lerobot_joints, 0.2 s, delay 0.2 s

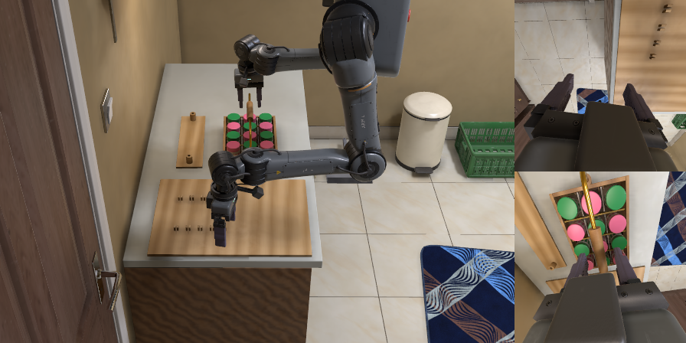R joints -5 12 -17 106 45 -104 50, 373 -254 1033, -4 -1 -100, -97 -23 4, 50. L joints -17 -5 17 113 7 -95 -24, 310 344 1010, 0 0 -100, 0 -100 0, 94. Torso joints 708. Base. Camera -41 1628 2253, 16 -77 -62, -98 -21 1
{"right_j1.pos": -4.7, "right_j2.pos": 12.1, "right_j3.pos": -17.0, "right_j4.pos": 106.1, "right_j5.pos": 45.4, "right_j6.pos": -104.4, "right_j7.pos": 50.2, "right_grip.pos": 54, "left_j1.pos": -17.4, "left_j2.pos": -4.7, "left_j3.pos": 16.7, "left_j4.pos": 113.0, "left_j5.pos": 7.1, "left_j6.pos": -95.1, "left_j7.pos": -24.4, "left_grip.pos": 100, "t1.pos": 707.9, "forward.pos": 0.0, "left.pos": 0.0, "turn_left.pos": 0.0}

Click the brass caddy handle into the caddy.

{"right_j1.pos": -2.7, "right_j2.pos": 17.3, "right_j3.pos": -19.6, "right_j4.pos": 113.0, "right_j5.pos": 44.2, "right_j6.pos": -112.8, "right_j7.pos": 55.5, "right_grip.pos": 54, "left_j1.pos": -17.4, "left_j2.pos": -4.7, "left_j3.pos": 16.7, "left_j4.pos": 113.0, "left_j5.pos": 7.1, "left_j6.pos": -95.1, "left_j7.pos": -24.4, "left_grip.pos": 100, "t1.pos": 707.9, "forward.pos": 0.0, "left.pos": 0.2, "turn_left.pos": 0.0}
